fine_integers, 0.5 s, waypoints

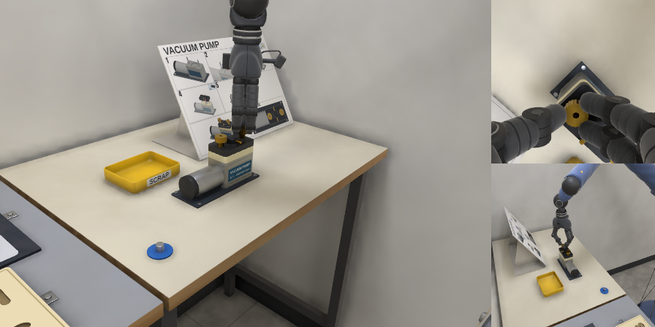R 806 -159 130, 0 0 -100, -85 53 0, 12, tips 0 -18 175, 15 16 177, -15 17 177. Base. Camera 71 351 444, 74 -53 -42, -56 -83 5
80583,-15914,13017,-15212,27442,-11,1166,0,-1798,17539,1517,1567,17702,-1517,1670,17721,0,0,0

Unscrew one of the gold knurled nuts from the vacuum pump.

80544,-15548,12986,-26377,17004,33,0,0,-274,16868,1517,535,17311,-1517,468,17252,10,5,2
